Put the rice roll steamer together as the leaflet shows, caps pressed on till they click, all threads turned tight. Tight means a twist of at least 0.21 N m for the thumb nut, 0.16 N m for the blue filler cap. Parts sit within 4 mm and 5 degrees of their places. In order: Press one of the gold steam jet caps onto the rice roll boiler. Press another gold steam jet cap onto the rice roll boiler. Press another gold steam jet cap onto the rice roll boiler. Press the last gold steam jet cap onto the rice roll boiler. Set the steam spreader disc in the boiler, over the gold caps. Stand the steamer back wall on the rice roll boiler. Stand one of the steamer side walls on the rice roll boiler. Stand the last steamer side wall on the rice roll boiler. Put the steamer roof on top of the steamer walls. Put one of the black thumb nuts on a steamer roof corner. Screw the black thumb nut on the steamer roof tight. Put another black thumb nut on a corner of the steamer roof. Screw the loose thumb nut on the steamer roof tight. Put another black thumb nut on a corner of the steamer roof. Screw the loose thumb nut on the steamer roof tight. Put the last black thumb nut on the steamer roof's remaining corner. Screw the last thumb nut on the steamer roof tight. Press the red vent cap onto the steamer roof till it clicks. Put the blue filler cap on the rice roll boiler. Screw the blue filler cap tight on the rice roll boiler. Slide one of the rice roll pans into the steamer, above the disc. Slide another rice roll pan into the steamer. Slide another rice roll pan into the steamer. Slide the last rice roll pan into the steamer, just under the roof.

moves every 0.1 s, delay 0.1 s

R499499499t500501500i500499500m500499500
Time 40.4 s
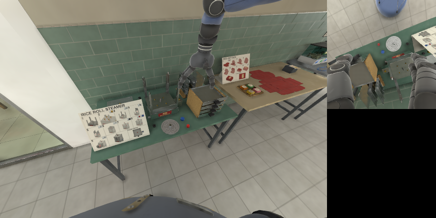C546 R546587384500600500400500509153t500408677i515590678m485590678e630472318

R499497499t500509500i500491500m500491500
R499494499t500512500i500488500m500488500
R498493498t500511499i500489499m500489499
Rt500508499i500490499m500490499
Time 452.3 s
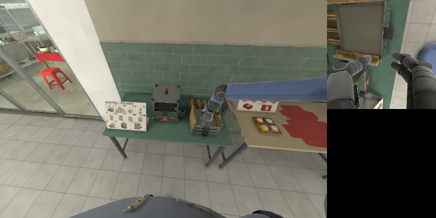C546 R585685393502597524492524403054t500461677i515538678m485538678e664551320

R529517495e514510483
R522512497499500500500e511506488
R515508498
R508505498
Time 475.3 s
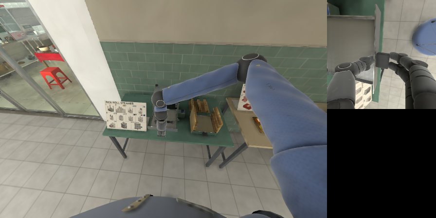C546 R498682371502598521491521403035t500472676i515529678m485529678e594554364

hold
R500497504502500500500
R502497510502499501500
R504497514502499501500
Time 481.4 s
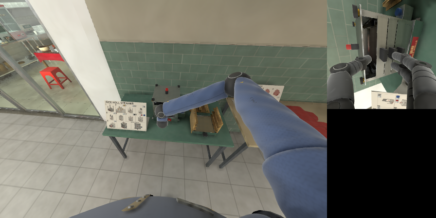C546 R505680421508546588495589454054t500461677i515537678m485537678e590574363

R532514466486500501500e535483493
R538517468487500501500e540479491
R541519469487500501500e543481487
R542519469486500501500e546482485
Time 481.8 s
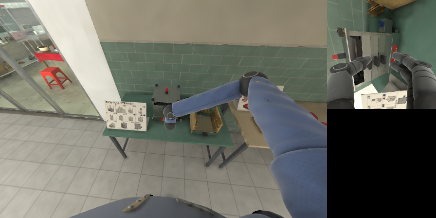C546 R519687408507562578494578438054t500461677i515537678m485537678e604572360

R542519469486499501500e547483481
R542518469487499501500e548487478
R541518469487500501500e547491477
R541519469486500502500e547493473
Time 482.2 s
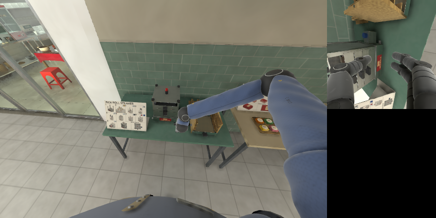C546 R536696395506575565494566425054t500461677i515537678m485537678e622566353

R542519470486500502500e546492472
R543520470486499501500
R544518475486499501500
R546519481486500501500
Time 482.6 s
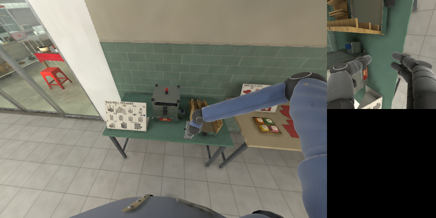C546 R554705383504587550493550414054t500461677i515538678m485537678e640564342

R549518491488500501500e549513457
R551516502490499502500e549524449
R552514511491500501500e538517459
R550512519492500501500e522504475
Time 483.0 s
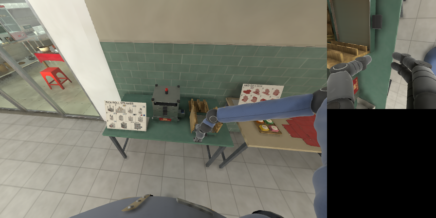C546 R576713380503594535493535406054t500461677i515538678m485537678e658568326

R544511521493500501500e512498486
R541510520494500500500e509496491
R533506516495500500500
R527505511496500500500
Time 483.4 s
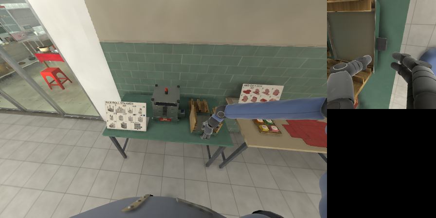C546 R594718389502597525492525403054t500461677i515537678m485537678e664568318

R518503507497500500500
R511501504
R504499502
hold
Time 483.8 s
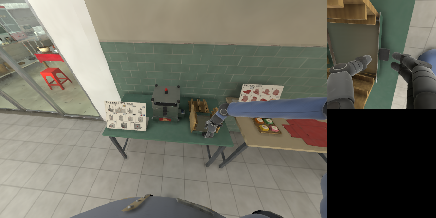C546 R601720392501598521492521403054t500461677i515538678m485537678e665568317

hold
hold
R498508499500501500500
R498516499500503500500
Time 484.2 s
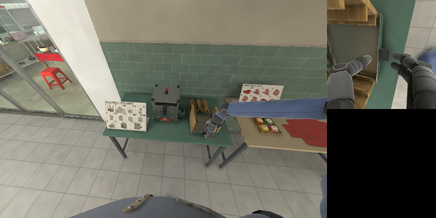C546 R601720392502598521492521403054t500461677i515538678m485537678e665568317

R498520499
R499518500
R499516499
R499511499
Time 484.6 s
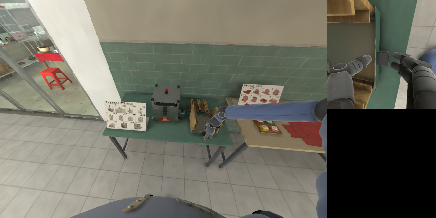C546 R601729392502598521490521403054t500461677i515538678m485537678e663573319

hold
R499500499
hold
hold
Rt500505500i500495500m500495500
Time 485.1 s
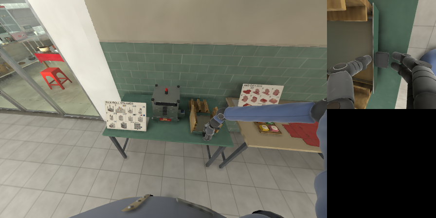C546 R601731392502598521490521403054t500461677i515538678m485537678e662575319

hold
Rt500505500m500495500
Rt500505500i500495500m500495500
Rt500505500m500495500
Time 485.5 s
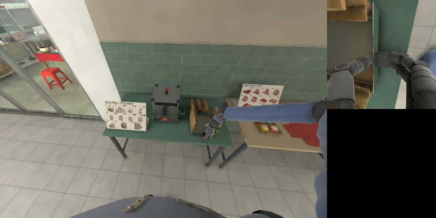C546 R601731392502598521490521403044t500466677i515533678m485533678e662575319

Rt500505500i500496500m500495500
Rt500500499i500496500m500495500
Ri500495500m500501500
Rt500512496i500493498m500492497
Rt500525492i500485495m500484495
Rt500533487i500478492m500476492
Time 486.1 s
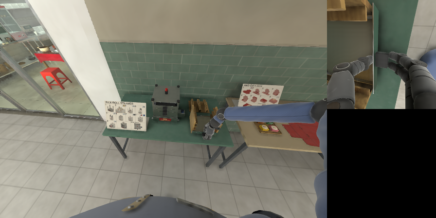C546 R601731392502598521490521403037t500469676i515528678m485528678e662575319

hold
hold
hold
R498498491e502499498
R497498481e506497494
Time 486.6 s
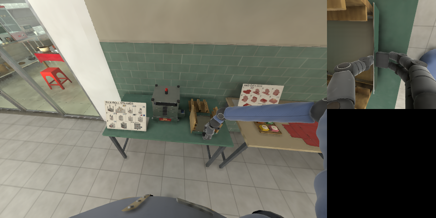C546 R601731392502598520490520403035t500471676i515528678m485528678e662575319

R496497470e510500488
R495497462e513503483
R494497454e517505477
R494497449e520514468
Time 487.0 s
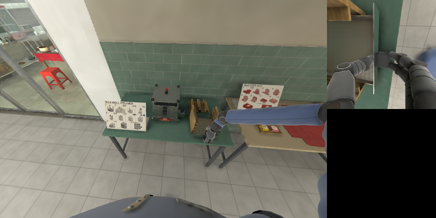C546 R600731381502598520490521403035t500471676i515528678m485528678e666574315

R493497446e521515465
R493497445e519508469
R492496446e516502474
R493496446
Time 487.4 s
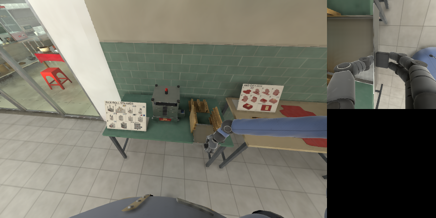C545 R597731359502598520490521403035t500471676i515528678m485528678e674578303

R494495445
R492495444
R489493446e515512465
R484489451e511512471
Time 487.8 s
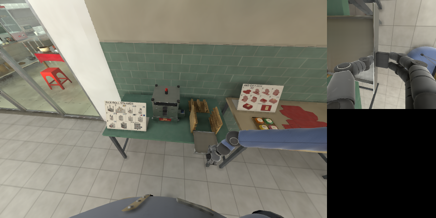C545 R595730336502598520490520403035t500471676i515528678m485528678e680580292

R473480465
R462471482
R455467495
R454466501e473498548
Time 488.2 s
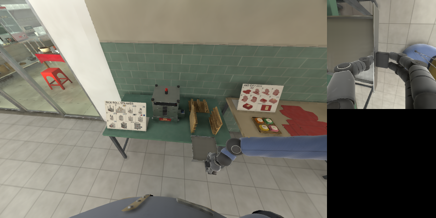C545 R585723322502598521490521403035t500471676i515528678m485528677e680583291

R455466504e466494555
R455465504
R455465503
R454465504t500530488i500477492
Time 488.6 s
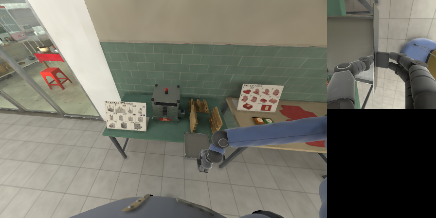C546 R567709322501598520490520403035t500471676i515528678m485528678e667582312

R455466506501500498500e444484561
R455466507e440478559
R457469512e442470552
R460473517e448470541
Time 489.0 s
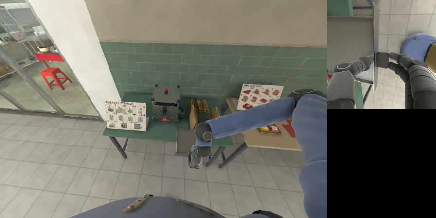C546 R548696324501598521490521403035t500471676i515528678m485528677e644576337

R462477525e450460535
R463481531e456459528
R462482537e462461523
R462483538e468470517
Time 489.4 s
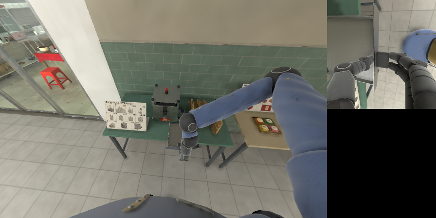C546 R533687334502598520490521403035t500471676i515528678m485528678e622561353

R464483539e473477513
R464483539502499500500e476485510
R464484538e476489509
R464484538e474490509
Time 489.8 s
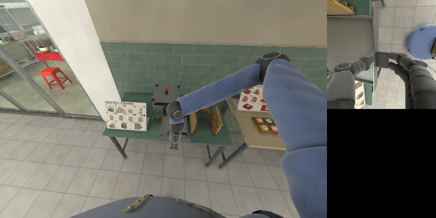C546 R518681350502598520490520403035t500471676i515528678m485528678e609551359

R466484535e478491507
R470486530e480494506
R476489523e485495504
R482491518e489496503
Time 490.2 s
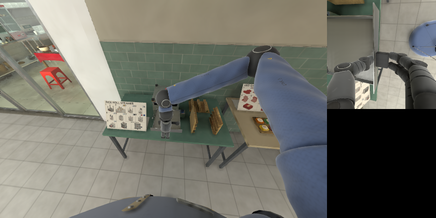C546 R504675365502598520491520402035t500471676i515528678m485528677e598546362

R487493512e493499502
R492494507e496497501
R496498502
hold
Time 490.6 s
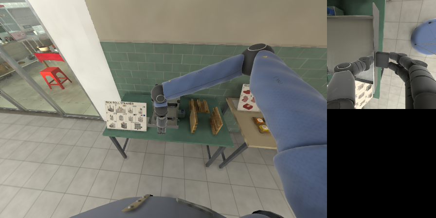C546 R499673371502598520491520403035t500471676i515528678m485528677e594545364

R498497499503500500500
hold
hold
hold
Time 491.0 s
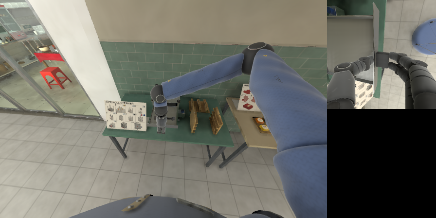C546 R498672371502598522491522403035t500471676i515528678m485528677e593544364

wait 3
R499498499
hold
hold
R501498503
R502497509502501500500
R502497513
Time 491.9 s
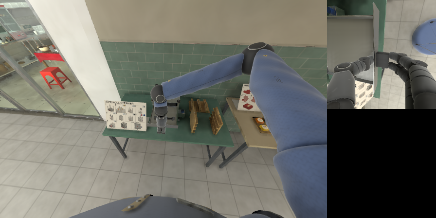C546 R499672372502598522491522403035t500471676i515528678m485528677e594544364

R502496515
R502497513
R501497509
R499498504
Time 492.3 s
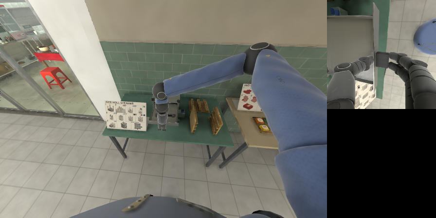C546 R500672378502598522490522403035t500471676i515528678m485528678e596544363

hold
hold
hold
R500498507
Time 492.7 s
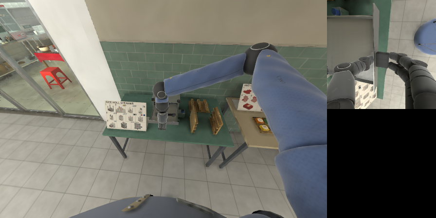C546 R500672379502597522490522403035t500471676i515528678m485528677e596544363

R501498516
R502498526
R502498533502500501500e504502499
R502499541e504500499
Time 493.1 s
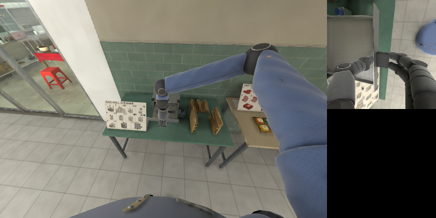C546 R501672388502598522490522403035t500471676i515528678m485528677e597545363

R503499546e500500500
R503500547e497502501
R503500546
R503499540
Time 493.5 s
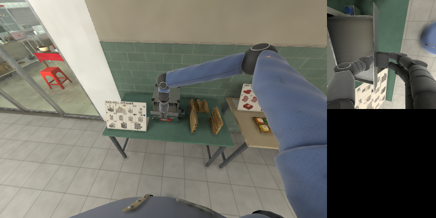C546 R502673407501598522490522403035t500471676i515528678m485528677e596545363

R502499532
R502498524
R501498517
R500498509
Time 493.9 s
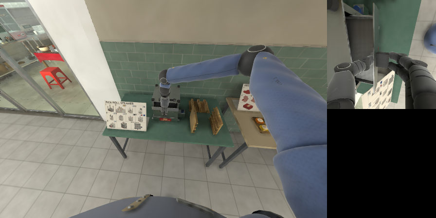C546 R504674420501598522490522403035t500471676i515528678m485528677e594546363

Ri500476491
hold
hold
R499501500500500500500t500515495i500488496m500488497
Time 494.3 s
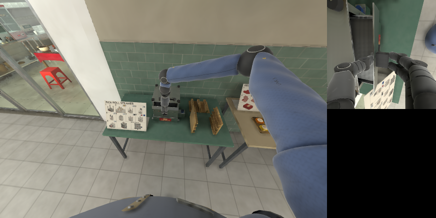C546 R504674421501597522490522403035t500471676i515528677m485528677e594547363

R499504502t500501500i500500501m500499500
R498505502503500499500t500499500i500501500m500501500
R498505501506499498500t500497500i500502500m500502500
R498502499511499498500t500496500i500503500m500503500
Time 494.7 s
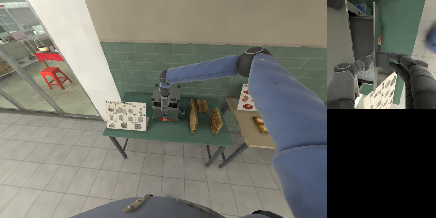C546 R504676423502597524490524403039t500469676i515530678m485530678e593548364

R499498498515500498500t500496500i500503500m500503500e502496499
R500495498518500498500
R499494500519500498500i500501499
R499494503518500498500
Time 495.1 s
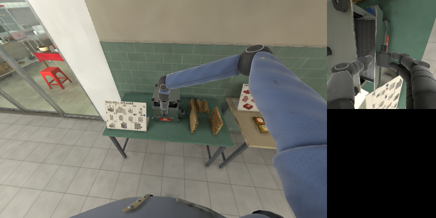C546 R504675423504590544492544411047t500465676i515534678m485534678e593546364

R498494505518500498500m500500499
R499494506518500498500
R499493507518500498500
R500493508518500498500i500499500e488504504
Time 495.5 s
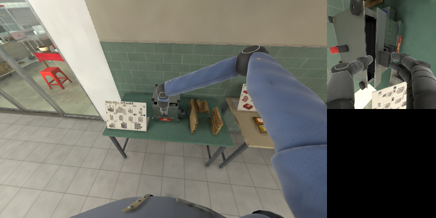C546 R504673426506575565493566425047t500465676i515534677m485534677e591547364

R499495508519500498500
R498497506519500498500
R499498504517501498500m500499500
R499499504511500499500
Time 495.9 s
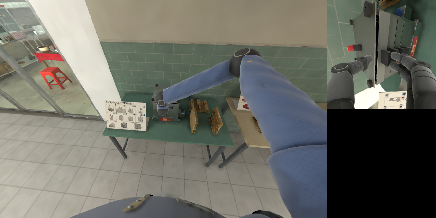C546 R504671430508556583495583444047t500465676i515534677m485534677e586550366

R499499504
hold
R499498501
hold
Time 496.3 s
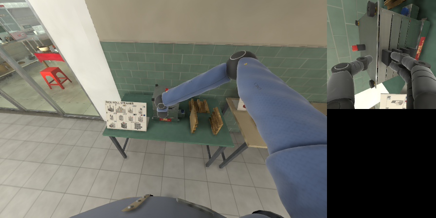C546 R504670432508551586495586450047t500465676i515534677m485534677e584552366

Ri500498501
R499499499t500495500i500503501m500503501
R498498494497501500500t500488500i500511501m500512501
R498497487493501500500i500513500m500514501e504496499
R498496479489500501500i500509500m500509500e510491499
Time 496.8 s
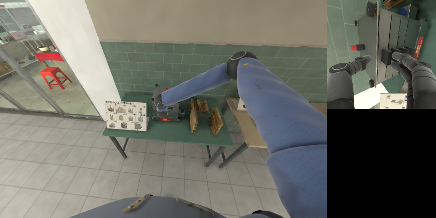C546 R504670430508553584495585447061t500457677i515540678m485541678e584553366

R500494474487500501500i500503500m500502500e514489497
R509494468487500501500e522490495
R519490466488500501500e531486492
R530492463489500501500e540487489
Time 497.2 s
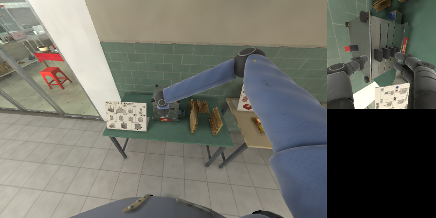C546 R507669419507567574494574434071t500453676i515546678m485546678e590548365

R535489465491500501500e544485486
R537491464492500501500e544488485
R536491464492501500500e544489482
R536490465491501500500e545488480
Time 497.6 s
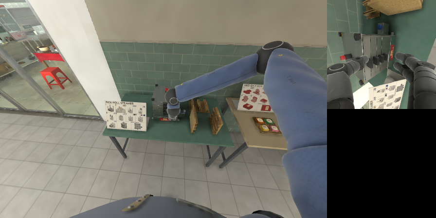C546 R521666404506575566493566425071t500453676i515546678m485546678e606542360

R536491465491500500500e546489478
R535491467492500500500e546490476
R533491468492500500500e542491476
R528492472493500500500e538494477
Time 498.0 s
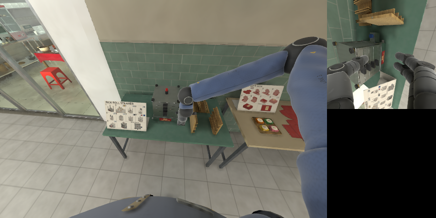C546 R536663390505582557492557418071t500453676i515546678m485546678e623537351

R522493477494501500500e533494479
R516495483496501500500e524497484
R511497488497500500500e519499487
R505498493
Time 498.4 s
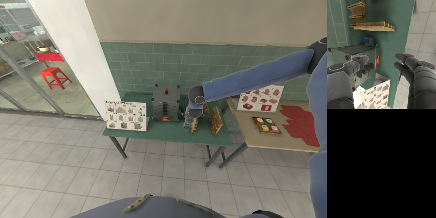C546 R545660382505586551492551415071t500453676i515546678m485546678e635534344

hold
hold
hold
hold
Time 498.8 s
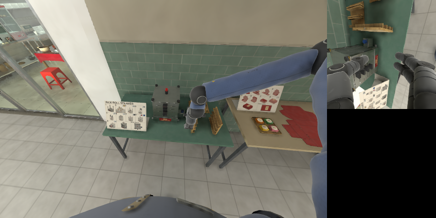C546 R546661381505586550492550414071t500453676i515546678m485546678e637534343

hold
hold
hold
hold
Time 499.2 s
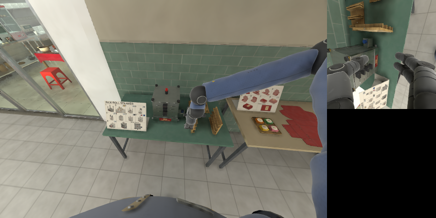C546 R546660381505586550492550414071t500453676i515546678m485546678e637534343

hold
hold
hold
hold
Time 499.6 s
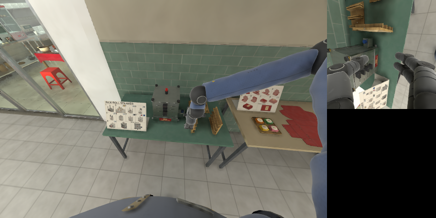C546 R546660381505586550492550414071t500453676i515546678m485546678e637534343

done
